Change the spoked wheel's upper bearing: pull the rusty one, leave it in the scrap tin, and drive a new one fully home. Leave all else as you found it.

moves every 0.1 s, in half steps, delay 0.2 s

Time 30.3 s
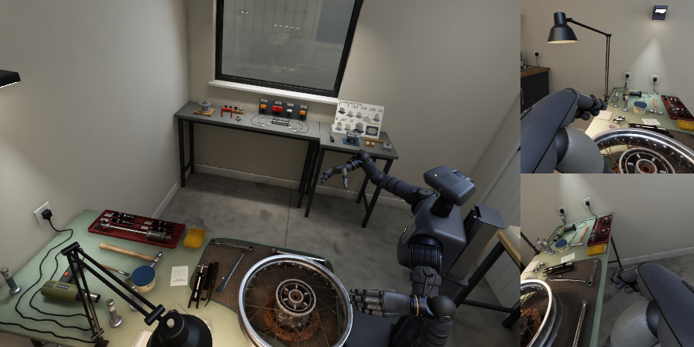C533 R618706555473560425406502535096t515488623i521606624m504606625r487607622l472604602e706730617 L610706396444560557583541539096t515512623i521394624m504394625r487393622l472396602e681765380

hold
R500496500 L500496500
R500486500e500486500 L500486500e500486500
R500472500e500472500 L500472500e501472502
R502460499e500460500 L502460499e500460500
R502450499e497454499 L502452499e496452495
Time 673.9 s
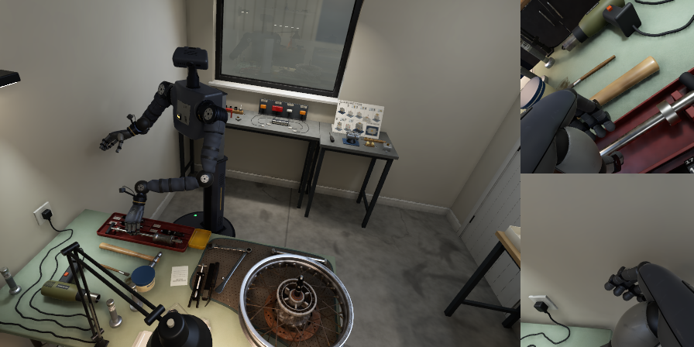C533 R319707589481557420403500523078t515500624i521593626m504593625r488594622l472595607e326718687 L368780516500600501516499599027t515474624i521432626m504432626r487431622l473429609e451720560

L500514500
L500510500
hold
hold
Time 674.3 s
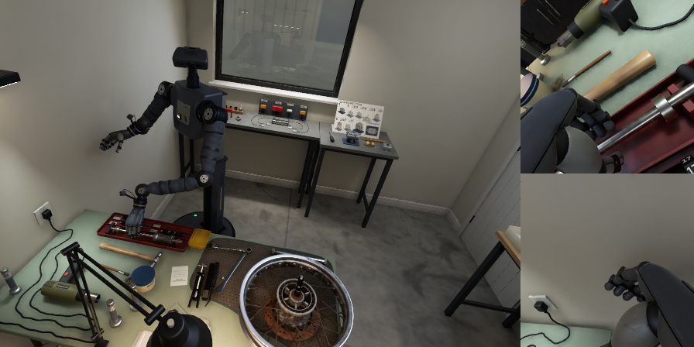C533 R319707589481557420403500523078t515500624i521593626m504593625r488594622l472595607e326718687 L368784516500600501516499599027t515474624i521432626m504432626r487431622l473429609e450721561

Lt500496500i500505500m500505500r500505500l500504500
Li500506500m500506500l500505500
Lt500496500i500506500r500505500l500505500
Lt500496501i500506500m500506500r500505500l500505500
Lt500497500i500506500m500506500r500505500l500505500
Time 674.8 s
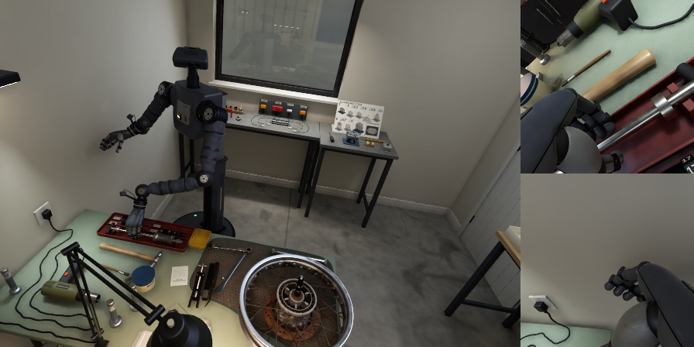C533 R319707590481557420403500523078t515500624i521593626m504593625r488594622l472595607e326718687 L368784516500600501516500599021t515472624i521435626m504435626r487435622l473432609e450721561

Lt500496500i500506500m500506500r500505500l500505500
Lt500494500r500505500l500505500
Li500501499m500500499l500504500
Lt501488496i500507497m500504498r500506499l500508500
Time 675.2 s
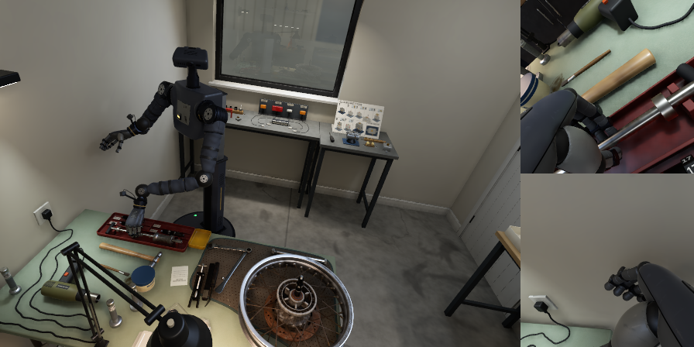C533 R319707589481557420403500523078t515500624i521593626m504593625r488594622l472595607e326718687 L368784516500600500516500599011t515468624i521441626m504442626r487441622l473438609e450721561

L501500502t502477490i499513495m501507497r501504498l500506500
Lt503475488i499515494m501509496r501505498
Lt502475490m501508497r501505498l500502500
Lt502475490i499515495m500508497
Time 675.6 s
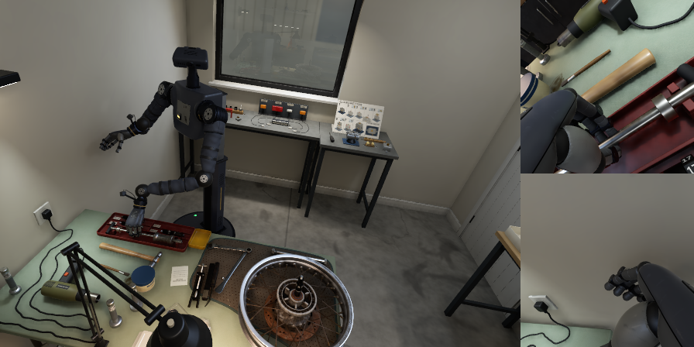C533 R319707589481557420403500523078t515500624i521593626m504593625r488594622l472595607e326718687 L368785516500600501516499599007t515466624i521444625m504443625r487443622l472446609e450721562

Lt503473489i499516494
Lt503474489i499515494l500501500
Lt502477491i499513495m500507497
Lt501480492i498511495m500506497r500504498
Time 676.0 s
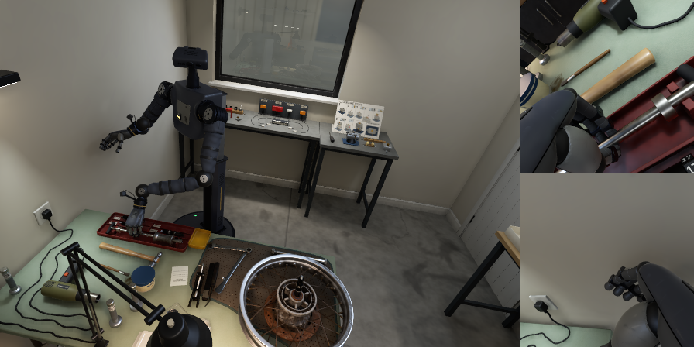C533 R319707589481557420403500523078t515500624i521593626m504593625r488594622l472595607e326718687 L368785516500600500516500599006t516465624i522444626m504444626r488443622l472447609e450721562

Lt501482493i498510496
Lt501484494i498509497m501504498r500503499
L500496500t501485495i499508497
hold
